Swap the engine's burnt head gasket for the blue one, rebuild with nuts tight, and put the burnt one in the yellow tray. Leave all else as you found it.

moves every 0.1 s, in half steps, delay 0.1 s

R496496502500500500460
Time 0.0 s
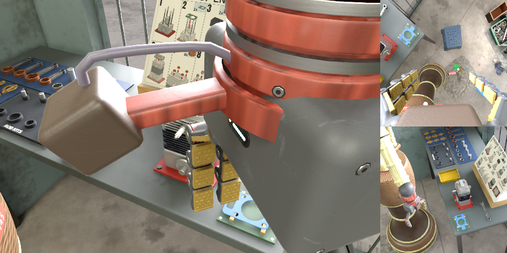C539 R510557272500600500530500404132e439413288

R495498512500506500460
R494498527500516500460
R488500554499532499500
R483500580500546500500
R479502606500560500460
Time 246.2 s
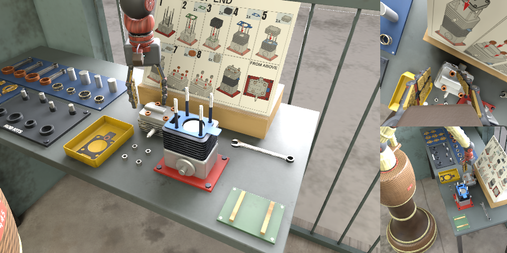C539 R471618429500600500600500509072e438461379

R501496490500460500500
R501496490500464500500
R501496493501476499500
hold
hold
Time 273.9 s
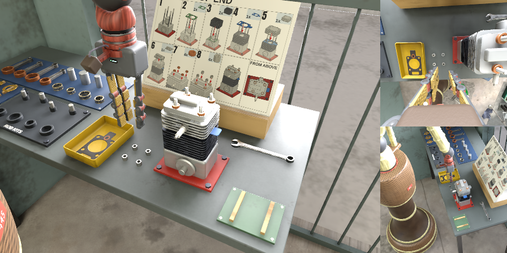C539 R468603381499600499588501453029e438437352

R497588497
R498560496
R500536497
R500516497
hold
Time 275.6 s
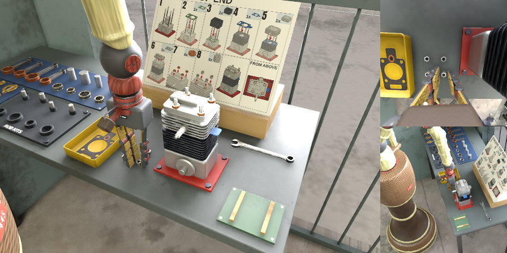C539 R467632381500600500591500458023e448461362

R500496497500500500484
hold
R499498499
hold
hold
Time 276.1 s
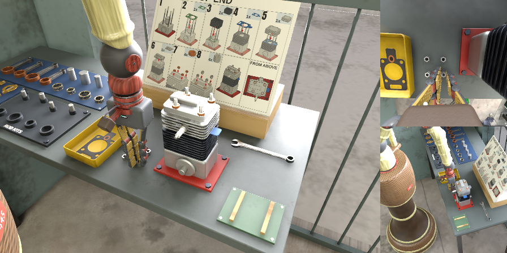C539 R467632381500600500591500458012e448461362

R500498497501500499495
hold
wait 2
R499496499
hold
hold
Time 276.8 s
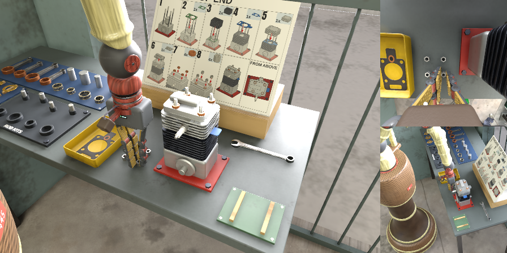C539 R467632381500600500591500458012e448461362

hold
hold
R500478497
R500456497
R499424499
R497404497
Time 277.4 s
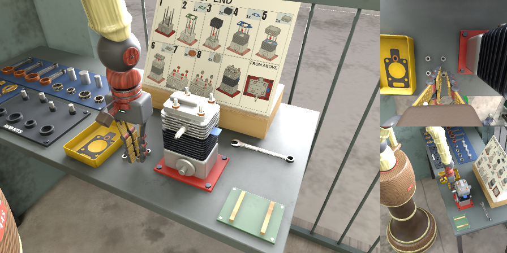C539 R467626381500600501591500458012e447458360

R499398499
R498406496499496501500
R498414496499480501500
R500412500499460501500
R499398499499438501500
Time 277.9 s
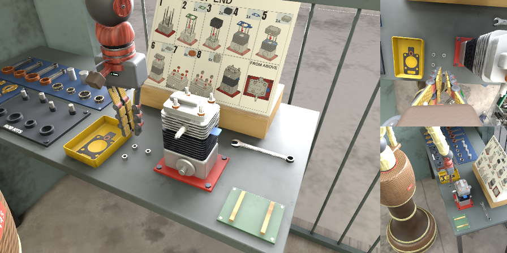C539 R467601381500600501595500470012e437436351

R501380499497424500500
R510376493497416500500
R524386489499414501500
R553418481499412501500
R584448474499412501500
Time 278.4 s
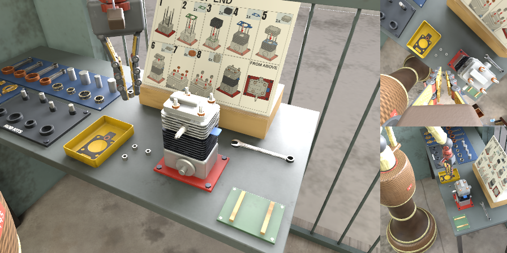C539 R470576380500600501595499531012e428421340

R612476464497412500500
R623490461499414499500
R614498461499422499500
R598500465500432497500
R568504473500450497500
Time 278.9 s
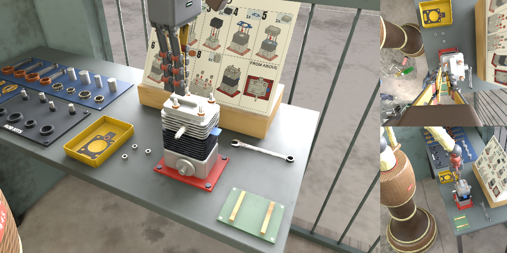C539 R498572372499600500551501586012e439422335

R545514481500468497500
R522522491500484497500
R510524495500492497500
R500516497
hold
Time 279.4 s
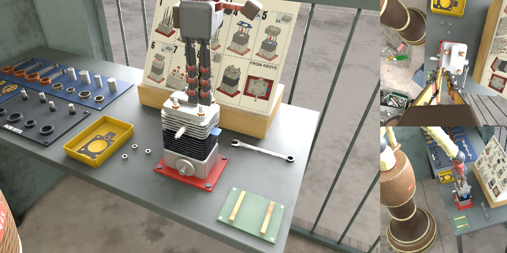C539 R506577369500600500532500595012e446427335

hold
R498496496
hold
hold
hold
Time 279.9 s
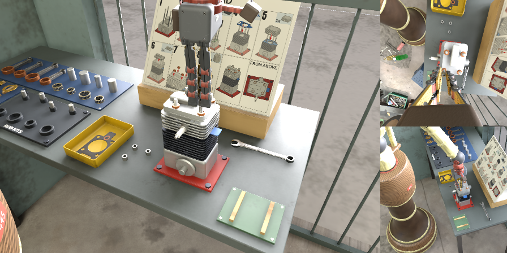C539 R506577369500600500532500595012e447427335

hold
R497500500
R497502500
R497506500
R499506499501500501500
R498508496
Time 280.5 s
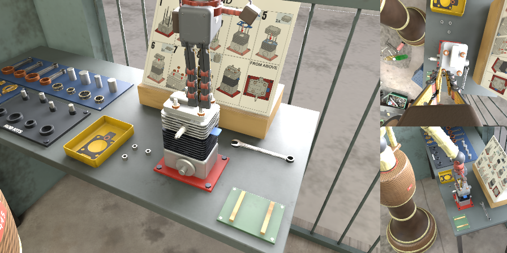C539 R506578369500600500532500595012e447428335

R498508496
R497506497
R499502499
R499500499
hold
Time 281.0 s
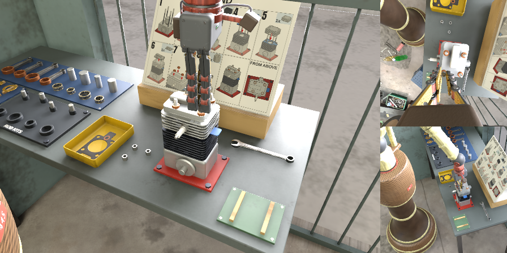C539 R506581369500600500532500595012e448429336

R499500499
hold
hold
R499500499500546500500
R499500499500590500500
R499500499500616500500
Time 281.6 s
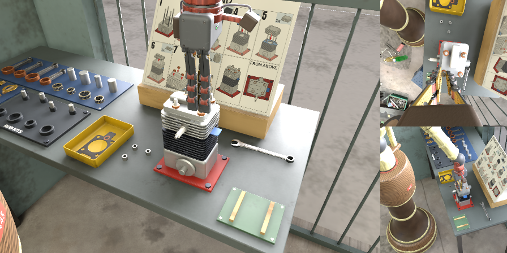C539 R506581369500600500540500592012e449430336

R497500497500620500500
R497500497500620500500
R497500497500620500500
R497500497500620500500
R497500497500620500500
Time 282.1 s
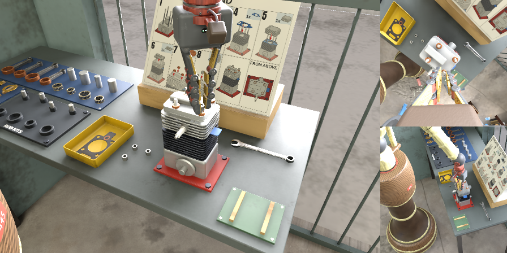C539 R506581369500600500599500515012e448430336

R497500497500620500500
R497500497500620500500
R497500497501620499500
R497500497501620499500
R497500497500620500500
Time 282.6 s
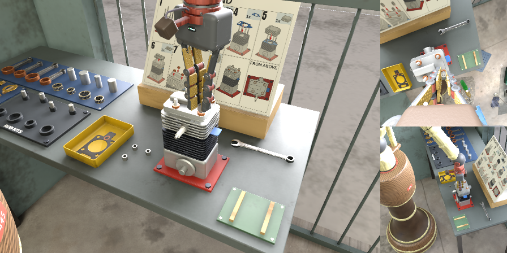C539 R506581369500600500564500423012e448430336

R497500497501620501500
R497500497501620501500
R497500497503620500500
R497500497500620500500
R499500499500620500500
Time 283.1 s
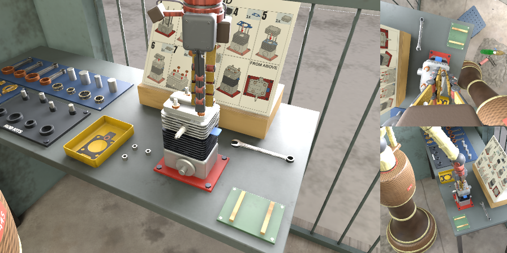C539 R506581369500600500468500405012e449430336

R499500499500620500500
R499500499501620499500
R499500499501620499500
R499500499500620500500
R499500499500620500500
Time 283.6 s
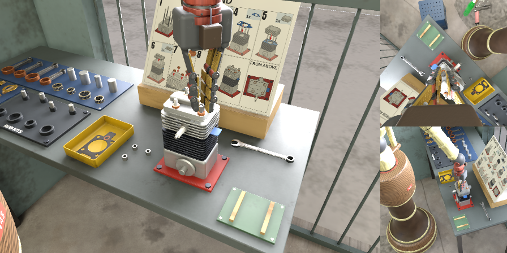C539 R506581369500600500402500479012e449430336

R499498499500612500510
R499498499501574499508
R499498499501532499500
hold
hold
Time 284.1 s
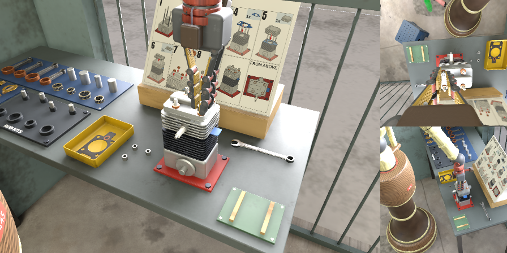C539 R506581369500600500413500550012e449430336

R500498497500500500500
R498496496500492500500
R498496496500452500500
R497496497500408500500
R499496499500380500500
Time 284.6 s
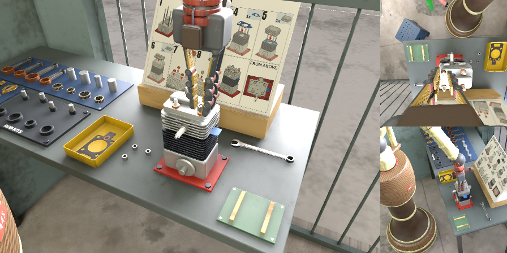C539 R506581369500600500408500540020e449430336

R499496499500374500500
R500496497500374500500
R498496496500374500500
R498496496500374500500
R497496497500374500500
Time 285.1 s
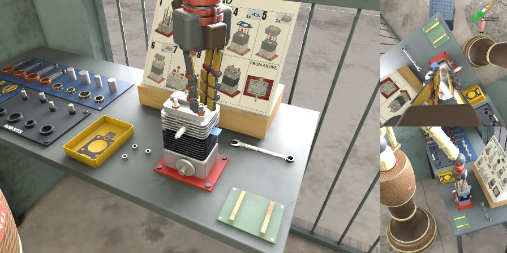C539 R506581369500600500420500439020e449430336

R497496497500374500500
R499496499500372500500
R500496497500372500500
R500498497500374500500
R498498496500374500500
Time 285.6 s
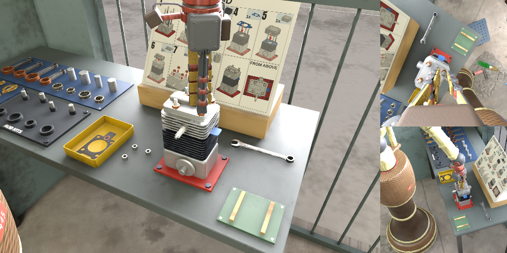C539 R506581369500600500518500402020e448430336

R497496497500374500500
R497496497500374500500
R499496499500374500500
R500496497500374500500
R500496497500374500500
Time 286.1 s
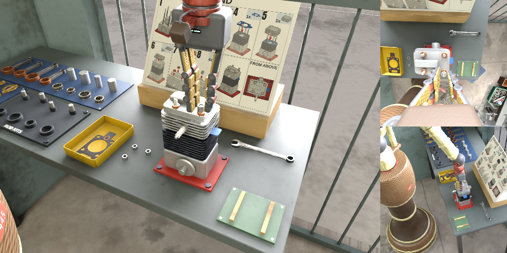C539 R506581369500600500595500470020e448430336

R498496496500374500500
R497498497500374500500
R499496499500374500500
R499496499501374499500
R500496497501372499500
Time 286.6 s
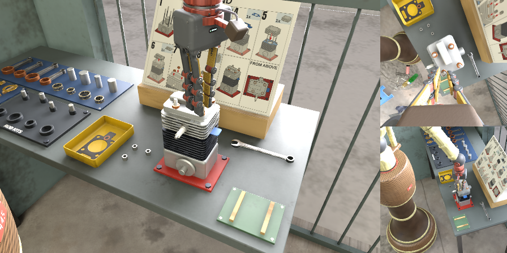C539 R506581369499600500571501570020e449430336

R498496496500380500500
R497496497500422500500
R499496499500468500500
hold
hold
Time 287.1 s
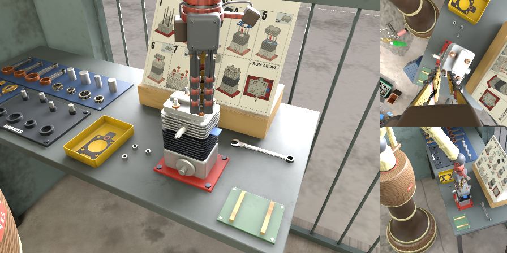C539 R506581369500600500500500600020e448430336

hold
R498496496500500500489
hold
hold
R499498499
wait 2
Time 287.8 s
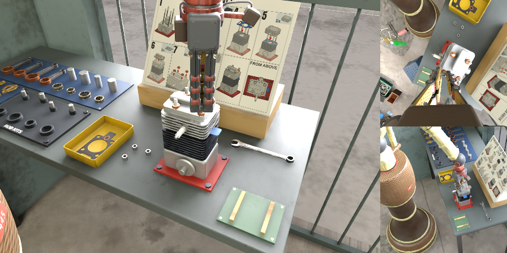C539 R506581369500600500500500600013e449430336

hold
R498496496501500499496
hold
hold
R500496497500526500500
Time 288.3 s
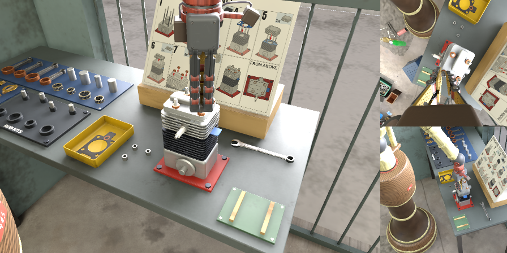C539 R506581369500600500500500600011e448430336

R500496497500572500500
R498496496500610500500
R498496496500624500500
R497496497500626500500
R497496497500626500500
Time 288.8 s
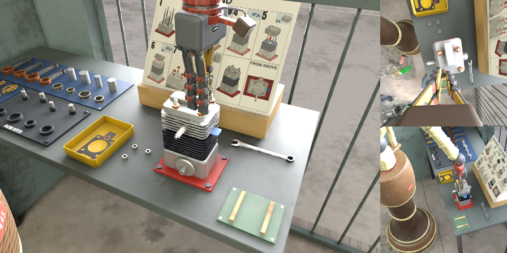C539 R506581369500600500575500566011e448430336

R497496497501628501500
R497496497501628501500
R497496497500626500500
R497496497500626500500
R497496497500626500500
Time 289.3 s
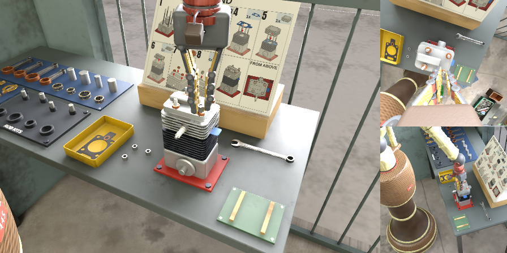C539 R506581369500600500597500474011e448430336

R499496499501626501500
R499496499501626501500
R499496499500626500500
R499496499500626500500
R499496499501628499500
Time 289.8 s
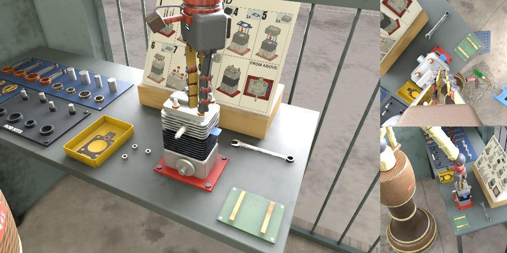C539 R506581369500600499522499402011e449430336

R499498499501628499500
R499498499501626499500
R499498499501626499500
R499498499501626499500
R499498499500626500500
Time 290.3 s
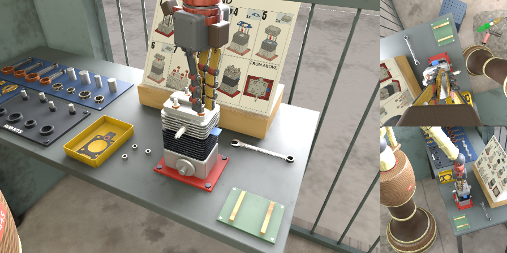C539 R506581369500600499423500436011e449430336

R499498499500626500500
R500498497501628499500
R500498497501628499500
R500498497501600499510
R500496497500554500509
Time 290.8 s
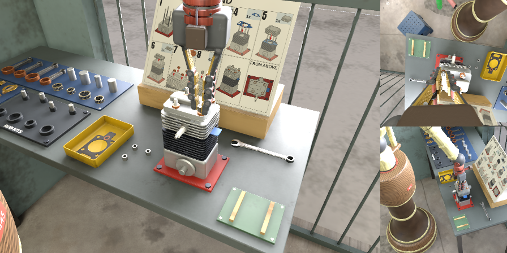C539 R506581369500600500408500538011e449430336

hold
hold
R497498497
hold
R497496497501474499500
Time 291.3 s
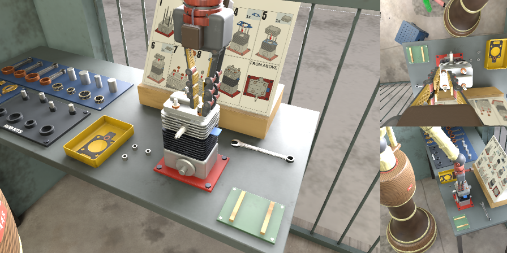C539 R506581369500600500414500551020e449430336

R499496499501428499500
R498496496500390500500
R498496496500374500500
R500496497500372500500
R499496499500374500500
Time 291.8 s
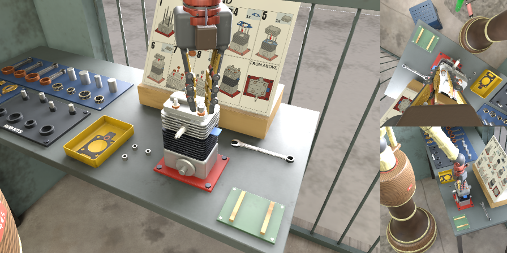C539 R506581369500600500402500478020e448430336

R499496499500374500500
R497496497500374500500
R498496496500374500500
R498498496500374500500
R500498497500374500500
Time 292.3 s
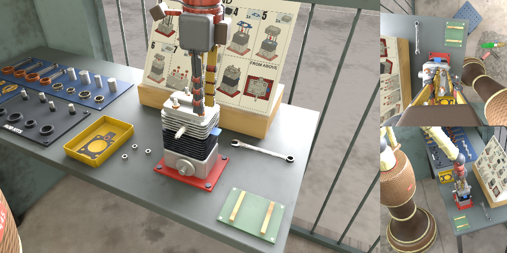C539 R506581369500600500474500403020e448430336

R499496499500374500500
R499496499500374500500
R497496497500374500500
R498496496500374500500
R498496496500372500500
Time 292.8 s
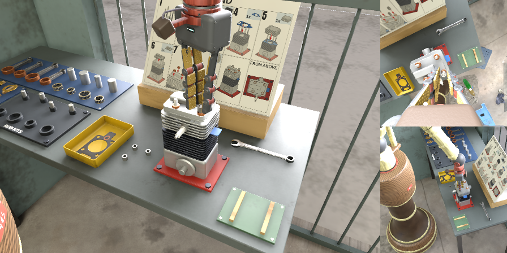C539 R506581369500600500573500432020e448430336

R500496497500372500500
R499496499500374500500
R499496499500374500500
R497496497500374500500
R497496497501374499500
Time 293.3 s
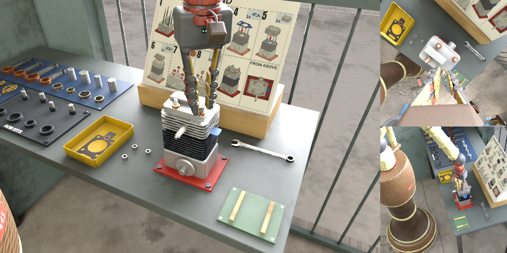C539 R506581369500600500594500534020e448430336

R498496496501374499500
R500496497500374500500
R500496497500374500500
R499498499500400500500
R497498497500446500500
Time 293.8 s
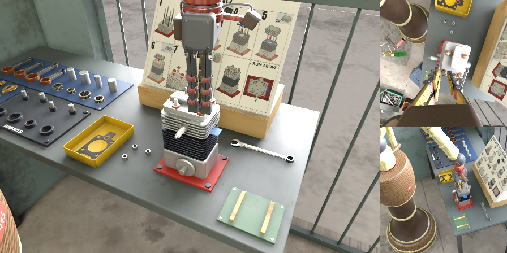C539 R507581369500600500514500599020e448430336

hold
hold
hold
R500496497500500500488
hold
hold
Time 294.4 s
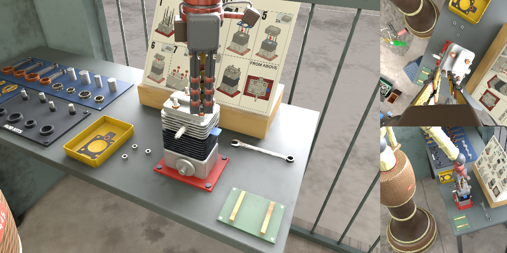C539 R506581369500600500500500600020e448430336

hold
hold
hold
hold
hold
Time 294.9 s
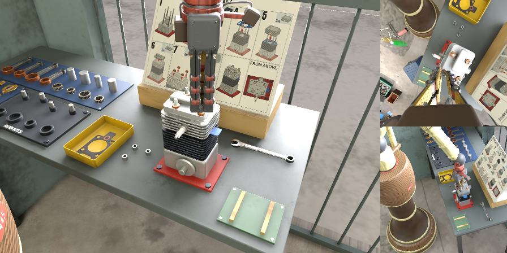C539 R506581369500600500500500600013e448430336

hold
hold
R497496497500526500500
R498496496500572500500
R498496496500610500500
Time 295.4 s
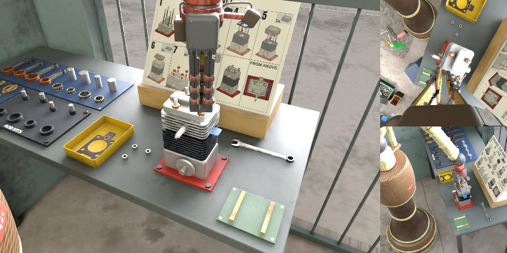C539 R506581369500600500512500599011e448430336

R498496496500624500500
R497496497500626500500
R497496497500626500500
R497496497500626500500
R497496497500626500500
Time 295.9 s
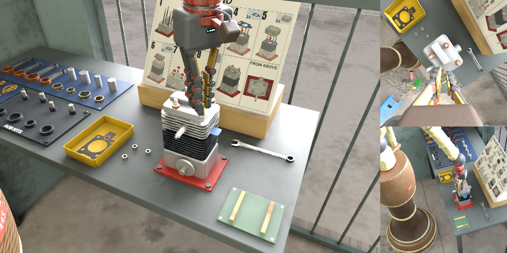C539 R506581369500600500592500538011e448430336

R497496497500628500500
R497496497500628500500
R499496499500626500500
R499496499500626500500
R499496499500626500500
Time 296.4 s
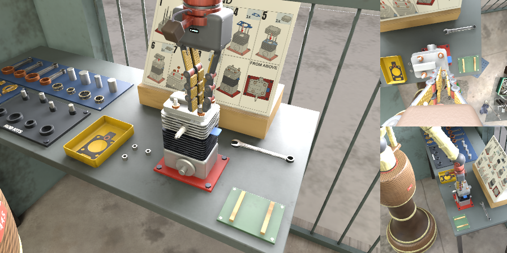C539 R506581369500600500569500427011e448430336

R499496499501626499500
R499496499501626499500
R499496499501626499500
R499496499501626501500
R499496499501626501500
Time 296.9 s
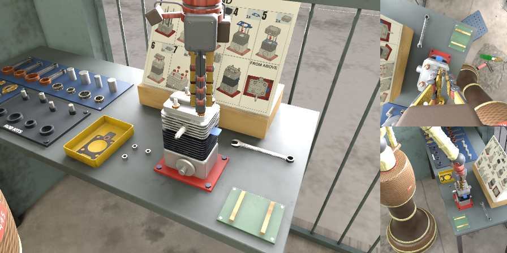C539 R506581369500600500478500402011e448430336

R499496499500628500500
R499496499501628499500
R499496499501626499500
R499496499500626500500
R500496497500626500500
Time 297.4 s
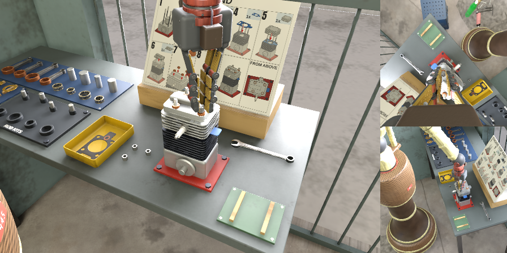C539 R506581369500600500403500474011e448430336

R500496497500626500500
R500496497501600499510
R500496497500554500509
hold
R500496497500502500500
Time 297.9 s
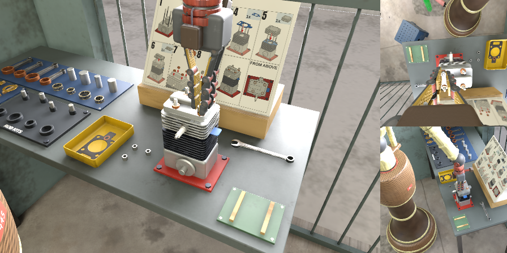C539 R506581369499600500414499550011e449430336

hold
hold
R497498497500472500500
R497498497500426500500
R497496497500390500500
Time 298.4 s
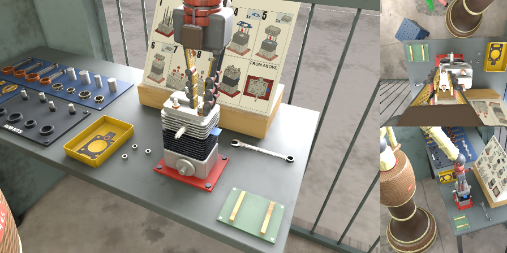C539 R506581369499600500408500540020e449430336

R497496497501376499500
R499496499501374499500
R498496496500374500500
R500496497500374500500
R500496497500374500500
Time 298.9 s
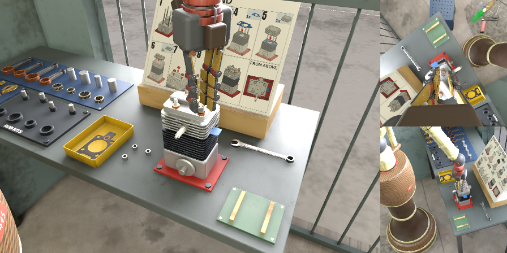C539 R506581369500600500421500439020e448430336

R499498499500374500500
R497496497500374500500
R497496497500374500500
R498496496500374500500
R498496496500374500500
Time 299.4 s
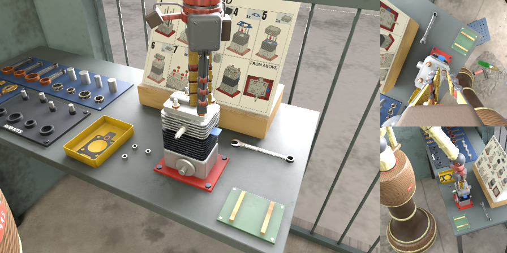C539 R506581369500600500517500401020e448430336

R500496497500374500500
R499496499500374500500
R499498499500372500500
R497498497500372500500
R498496496501374499500
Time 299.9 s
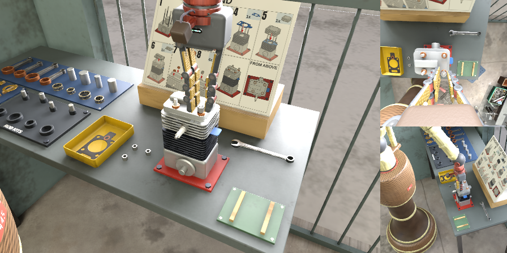C539 R506581369500600500595500470020e448430336

R498496496501374499500
R500496497500374500500
R499496499500374500500
R499496499500374500500
R497496497500374500500
